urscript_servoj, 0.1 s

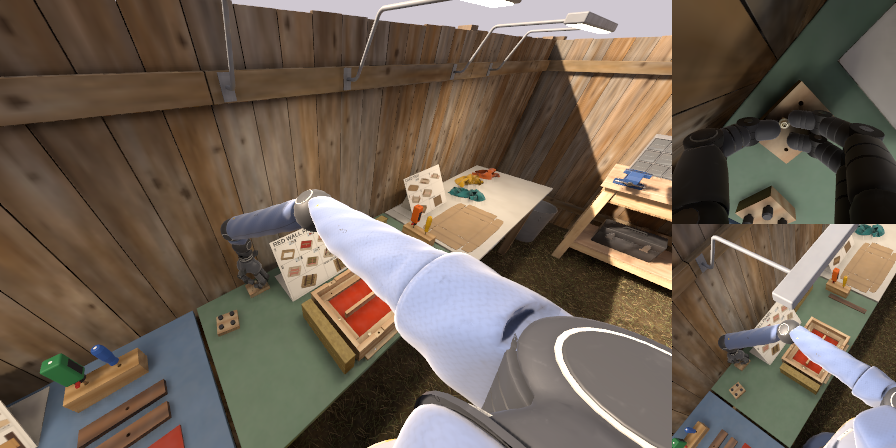R joints 80 4 -118 47 -61 11 -91, 945 -24 27, 0 0 -100, -65 -76 0, 7, tips 0 -16 158, 15 14 160, -15 15 160. Torso joints 896. Base. Camera 137 -44 926, 70 -38 -60, -47 -88 0
servoj([1.3882, 0.0666, -2.0674, 0.8160, -1.0640, 0.1911, -1.5874])
rq_move(243)
set_thumb([0.000, -0.016, 0.158])
set_index([0.015, 0.014, 0.160])
set_middle([-0.015, 0.015, 0.160])
set_torso([0.896])
set_base([0.000, 0.000, 0.0000])

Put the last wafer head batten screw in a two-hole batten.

servoj([1.3915, 0.0688, -2.0656, 0.8221, -1.0663, 0.1899, -1.5852])
rq_move(244)
set_thumb([0.000, -0.014, 0.158])
set_index([0.015, 0.013, 0.159])
set_middle([-0.015, 0.014, 0.160])
set_base([0.000, 0.000, -0.0001])
